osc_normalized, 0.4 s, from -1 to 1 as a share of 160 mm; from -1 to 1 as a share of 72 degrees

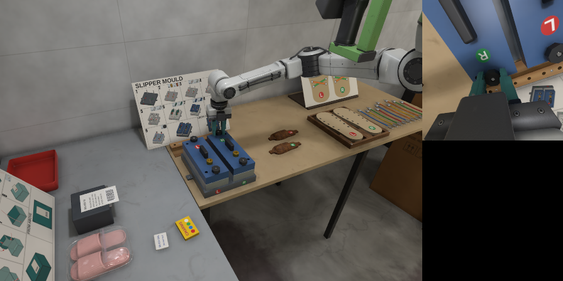R 807 360 82, 0 0 -100, 20 98 0, 29. Base. Camera -56 762 717, 75 -32 -58, -39 -92 1

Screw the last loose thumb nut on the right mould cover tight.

[0.000, 0.000, -0.001, 0.000, 0.000, -0.716, 0.58, 0.000, 0.000, 0.000]
